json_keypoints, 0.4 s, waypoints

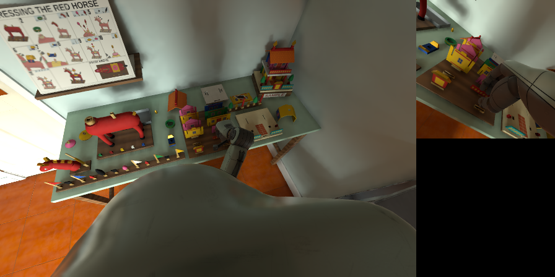R 462 -224 113, 6 -1 -100, 100 -6 6, 18, tips 19 38 149, 31 75 150, 8 74 150, -14 49 79. Base. Head -19 60. Camera 93 -21 840, 47 -16 -87, -33 -95 0
{"arm": {"points": [454.5, -223.5, 232.6, 443.2, -223.2, 111.6, 480.9, -225.6, 114.0], "thumb": [18.9, 37.5, 148.5], "index": [30.8, 74.7, 150.1], "middle": [8.0, 74.3, 150.2], "ring": [-13.7, 48.6, 79.2]}, "base": [0.0, 0.0, 0.000], "head": [-0.333, 1.054]}

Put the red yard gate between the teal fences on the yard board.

{"arm": {"points": [464.3, -102.7, 229.7, 453.9, -102.5, 108.7, 491.7, -104.4, 111.4], "thumb": [19.1, 38.0, 148.5], "index": [30.8, 74.3, 150.1], "middle": [8.0, 74.4, 150.2], "ring": [-13.7, 48.9, 78.6]}, "base": [-0.2, 0.0, 0.000]}
